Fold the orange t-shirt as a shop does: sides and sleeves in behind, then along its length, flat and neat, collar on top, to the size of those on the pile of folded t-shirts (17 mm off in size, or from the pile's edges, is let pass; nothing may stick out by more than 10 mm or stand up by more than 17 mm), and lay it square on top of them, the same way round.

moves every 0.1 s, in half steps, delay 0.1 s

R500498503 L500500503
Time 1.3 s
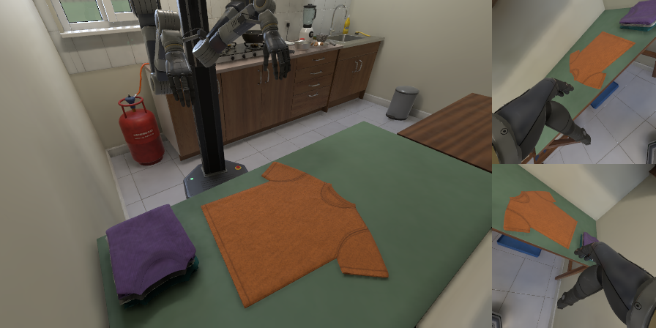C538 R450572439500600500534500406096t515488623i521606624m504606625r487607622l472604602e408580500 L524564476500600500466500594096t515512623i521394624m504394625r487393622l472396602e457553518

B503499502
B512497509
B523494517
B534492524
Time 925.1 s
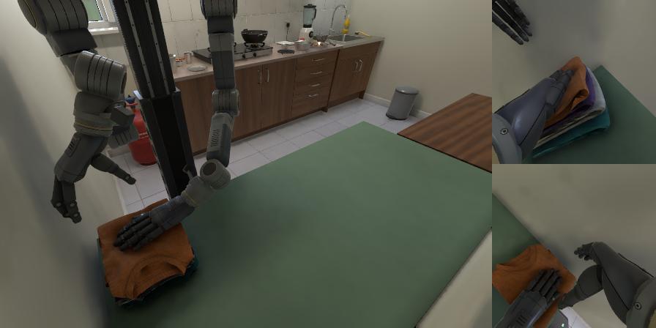C538 R427584331510599505435510425096t515487623i521605624m504606626r487607622l472605602e405581397 L438636343466591474573543553028t552395575i527356595m505346601r482354596l460376585e482579440

Li499503505
Lt504501500i499504505m499504504
L500514503t504501500m499504504r500504504l499500500
Lt504501500m499504504
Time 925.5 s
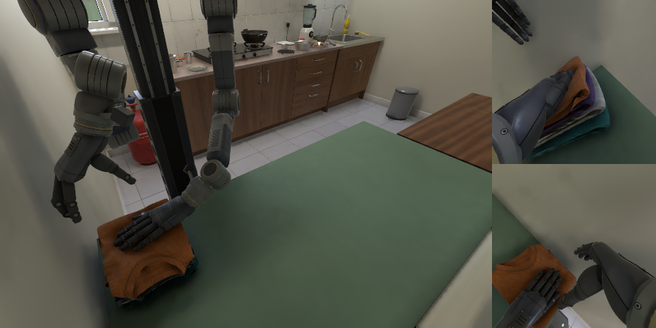C538 R427584332510599505435510425096t515487623i521605624m504606626r487607622l472605602e405581397 L438636343466590474573543553030t555396575i527356596m505346601r483354596l460377585e482579440

Lr499504505
Li499504505
hold
Lt499500500i499505505m499504505
Ll500500499
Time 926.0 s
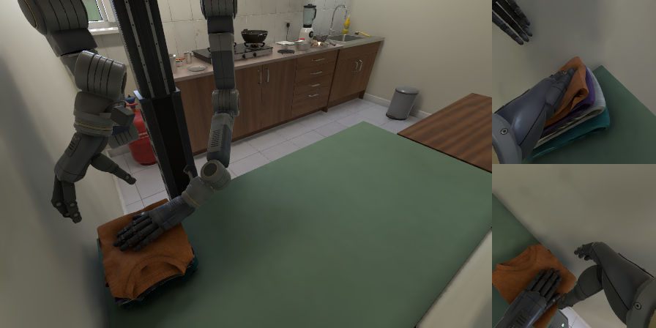C538 R427584332510599505435510425096t515487623i521605624m504606626r487607622l472605602e405581397 L438636343466590474573543553030t557397574i527356596m504346601r482355597l460377585e482579440

Ll500501499
Lm499505504l500500499
Ll500501499
L500514506m499504504r500504504l500501498
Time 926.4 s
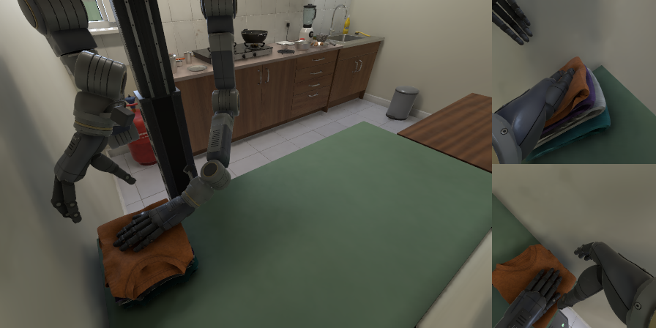C538 R427584332510599505435510425096t515487623i521605624m504606626r487607622l472605602e405581397 L438636342466590474573543553029t556396574i527357597m504347602r482355597l460378586e482579440

L500508506l500500497
L502500504l500498494
L502488504i499504505l500498496
L499478504t500499500l500499499
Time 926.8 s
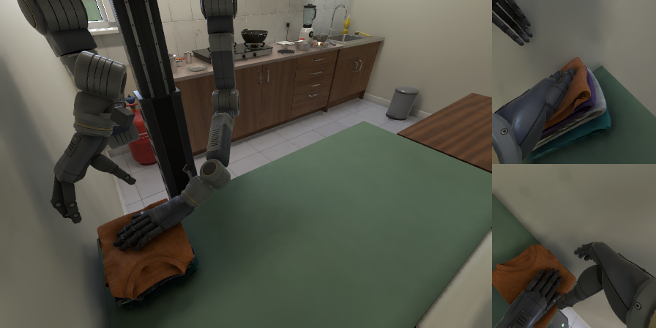C538 R427584331510599505435510425096t515487623i521605624m504606626r487607622l472605602e405581397 L438635343466591474573542553029t556397574i527357598m504348603r482356598l460378583e482579440

L499472507i499502502l500501503
L498470514504498498500m500499499r499500500
L495474527504498498500i501497497m501497497r500497497l500502504
L495482536503500497500i501496496m501497497
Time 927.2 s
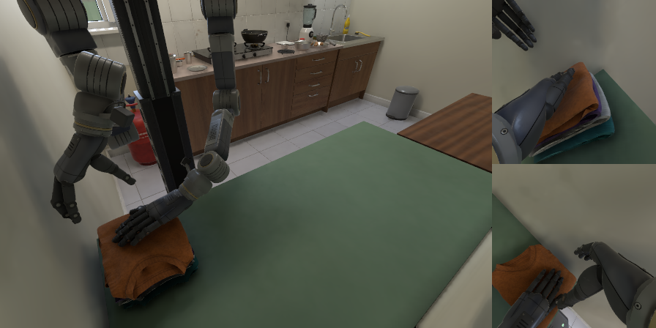C538 R427584331510599505435510425096t515487623i521605624m504606626r487607622l472605602e405581397 L438630344468592476574540555025t556396574i526361601m504350605r482358601l460377584e483580443

L495496536l500500501
L495508527m500499499r500499499l500499499
L496510520l500499499
L497508513
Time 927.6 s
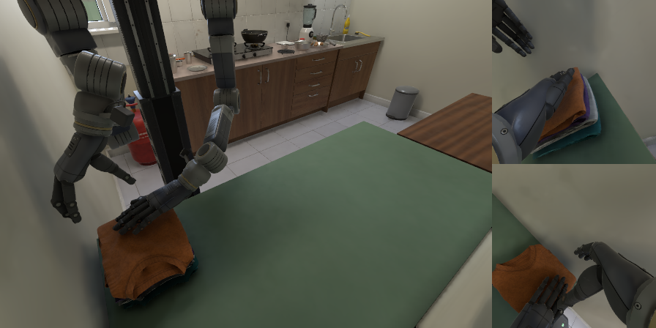C538 R427584331510599505435510425096t515487623i521605624m504606626r487607622l472605602e405581397 L437628351469592478574538555029t556396574i527357597m504347602r482355598l460378586e482582450

hold
hold
hold
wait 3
L500502503
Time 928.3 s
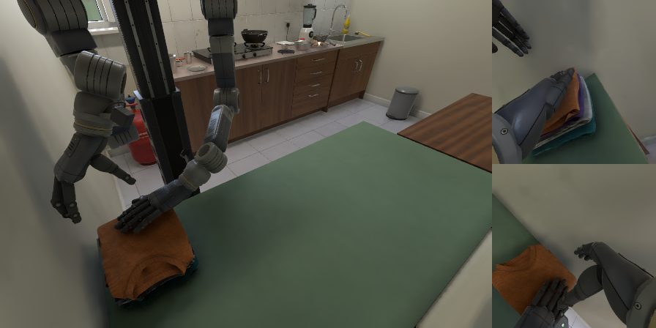C538 R427584331510599505435510425096t515487623i521605624m504606626r487607622l472605602e405581397 L436630352469592478574538555029t556396574i527357597m504347602r482355597l460377585e482582451

L500506503
L500508503
L500508500
L500510500499500501500
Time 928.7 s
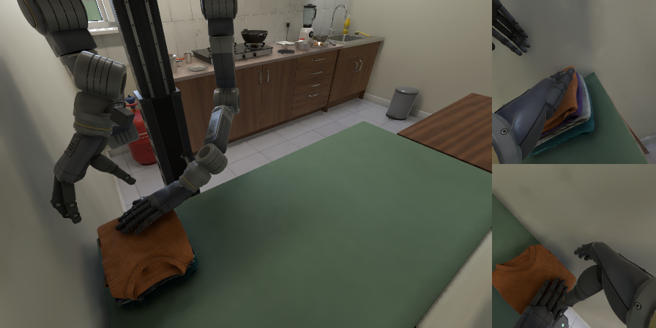C538 R427584331510599505435510425096t515487623i521605624m504606626r487607622l472605602e405581397 L437631352469592478574538555029t556396574i527357597m504347602r482355597l460377585e482582451

L500510503
L500510503
L500510503
L500508503
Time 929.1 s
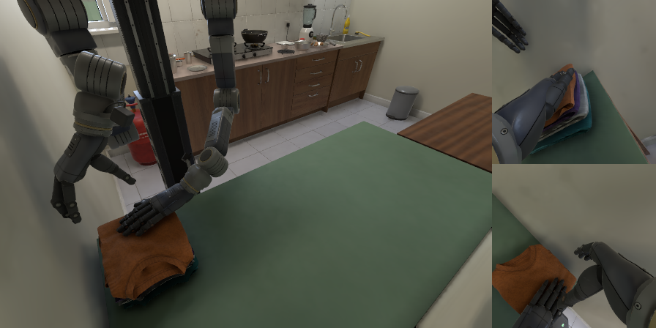C538 R427584331510599505435510425096t515487623i521605624m504606626r487607622l472605602e405581397 L437633352468592477574539555029t556396574i527356597m504346602r482355597l460377585e482582451

L500510503499500501500
L499512501
L499512501
L500512503m500502502r500502501
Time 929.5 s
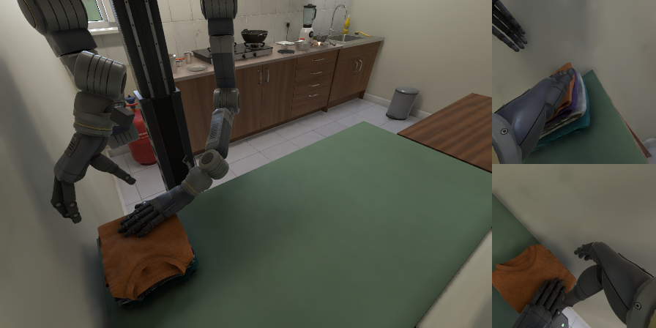C538 R427584331510599505435510425096t515487623i521605624m504606626r487607622l472605602e405581397 L437635352467591476573541554030t556396574i527356596m504345600r482354596l460377585e482582450

L499498501500500500500r501502502
L500496503501500499500m500503503
Li500502501m500502503r500502503
Lm500502503r500502502
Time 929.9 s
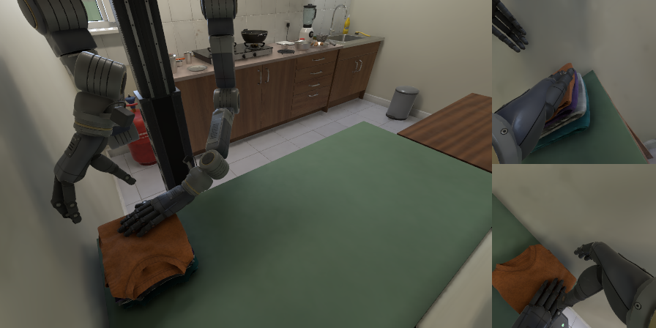C538 R427584331510599505435510425096t515487623i521605624m504606626r487607622l472605602e405581397 L437635352467591475573541554030t556396574i527356596m504346601r483355597l460377585e482582451

hold
Li501501501r500502502
Li501501502
hold
Lm500503502
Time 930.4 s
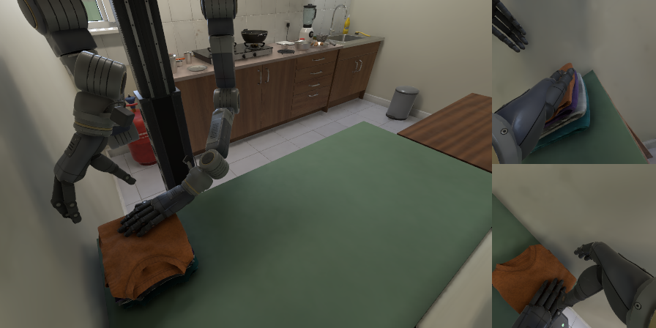C538 R427584331510599505435510425096t515487623i521605624m504606626r487607622l472605602e405581397 L437635352467591475573541554029t556396574i527357596m505346602r482355597l460377585e482582451

L500504503
L500506503i500501501r500501502
L500508503
L500510503
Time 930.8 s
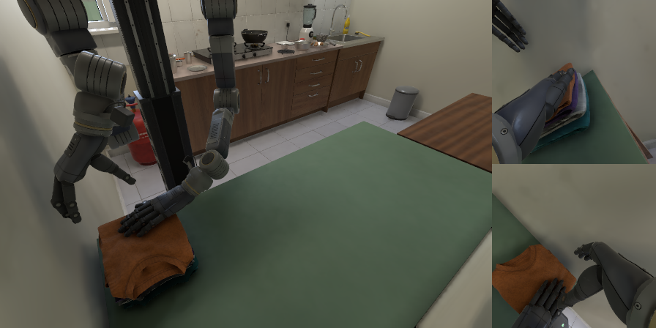C538 R427584331510599505435510425096t515487623i521605624m504606626r487607622l472605602e405581397 L437635352467591475573541554029t556396574i527357597m505347601r482355597l460377585e482582451

L500510503i500501501m499502504
L500510503
L500510503
L500512503t499500501m499502503l500501501
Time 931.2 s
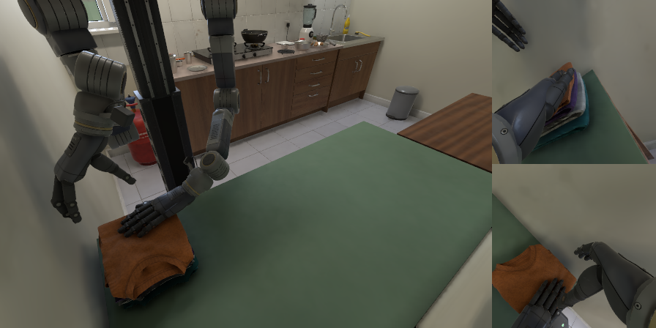C538 R427584331510599505435510425096t515487623i521605624m504606626r487607622l472605602e405581397 L437635352466591475573542554030t556396574i527356596m504345601r482354597l460377585e482582450

Li500502503r500503503
L500512503m499502502
Lr500504503
Lt501501500
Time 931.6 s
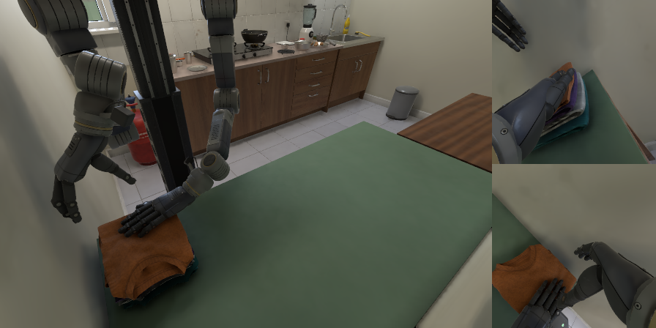C538 R427584332510599505435510425096t515487623i521605624m504606626r487607622l472605602e405581397 L437636352466590474573543553030t556396575i527356596m504345601r482354596l460377585e482582450

Lm499502501
Lt500500499i500503503m499502500
L499512504507500495500r500503504
Lt499500500m499502500
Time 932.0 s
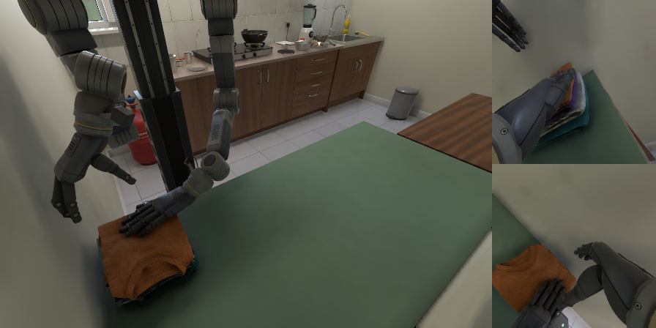C538 R427584331510599505435510425096t515487623i521605624m504606626r487607622l472605602e405581397 L437636352466590474573543553031t556397574i527356596m504345600r483355596l460377585e482582450

Lm499504503
Lt500500501m500505505
Lm500506506r500504505
Li500503504
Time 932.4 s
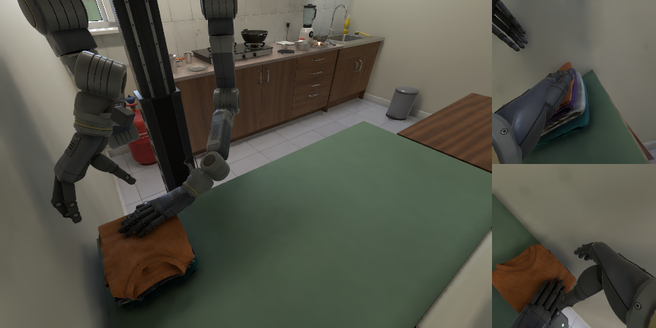C538 R427584331510599505435510425096t515487623i521605624m504606626r487607622l472605602e405581397 L437636352466591475573542554030t555396574i527356596m504346599r483355597l460377585e482582450

Lm500505506
Li500504504m500505507l500501501
Lm500506507
L499508504m500506507
L499500504m500505506
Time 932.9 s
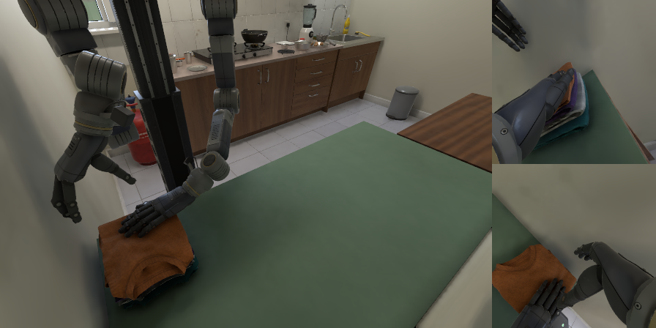C538 R427584331510599505435510425096t515487623i521605624m504606626r487607622l472605602e405581397 L437636352466590475573543554029t556396575i527357597m504347601r483355597l460377585e482582450

L500486503r499504504
L500472503m500503505
L503466503504496496500m500502503l500499500
L506464502505488494500i500498498m500499499r500498498
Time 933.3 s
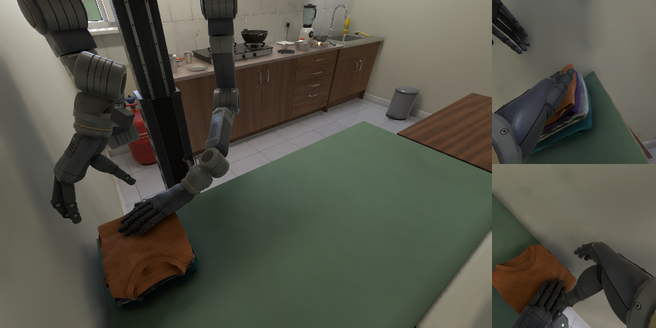C538 R427584331510599505435510425096t515487623i521605624m504606626r487607622l472605602e405581397 L437632352467591476573541554026t555396575i527359599m504350605r482358601l460378586e482582451

L517468505505480494500i500497497m500498497r501497496
L530472508507476493500m500495494r501497497
L543478509507474493500m500495494r500498498
L550480510507474493500
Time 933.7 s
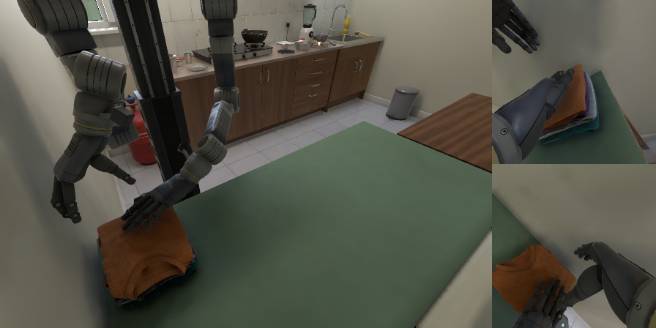C538 R427584331510599505435510425096t515487623i521605624m504606626r487607622l472605602e405581397 L441625353475594476567535565027t555396575i527357597m504351607r483356598l460377585e482582456

L552480514508474494500m500496495
L546480517509474492500
L539480519509476492500
L531478519508476494500
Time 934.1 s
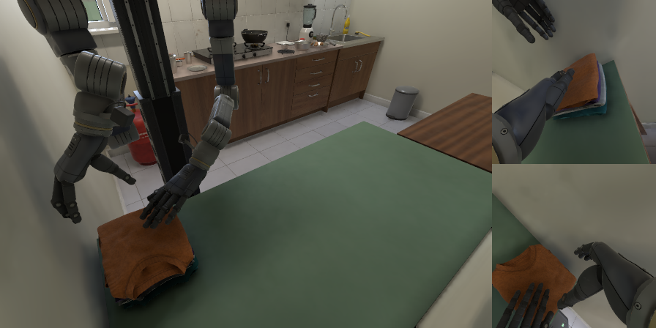C538 R427584331510599505435510425096t515487623i521605624m504606626r487607622l472605602e405581397 L452621356484596478554527580028t555396575i527357597m504350606r482355597l460377585e481583463

L528478520508474497500m500501500
L525478520510474498500m500497496
L525476520511474496500
L524478521511476496500
